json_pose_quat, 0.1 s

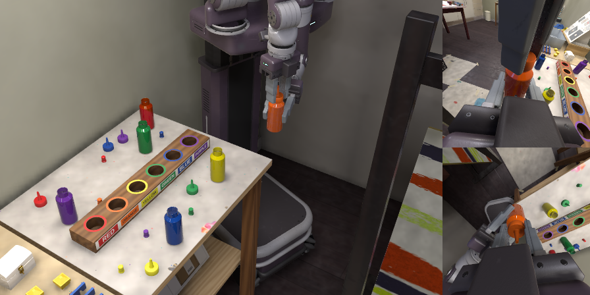R 348 -248 272, -2 0 -100, -3 -100 0, 32. L 348 -250 209, 52 -81 -27, -84 -54 0, 41. Base. Camera 1171 -1065 997, -62 48 -62, 61 79 0
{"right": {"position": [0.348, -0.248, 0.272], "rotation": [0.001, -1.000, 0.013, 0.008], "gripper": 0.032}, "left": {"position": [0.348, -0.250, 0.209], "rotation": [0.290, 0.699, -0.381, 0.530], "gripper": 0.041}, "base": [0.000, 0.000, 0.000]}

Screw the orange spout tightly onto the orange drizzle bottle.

{"right": {"position": [0.349, -0.249, 0.272], "rotation": [-0.002, -0.989, 0.150, 0.005], "gripper": 0.000}, "left": {"position": [0.347, -0.250, 0.209], "rotation": [0.291, 0.698, -0.380, 0.533], "gripper": 0.034}}
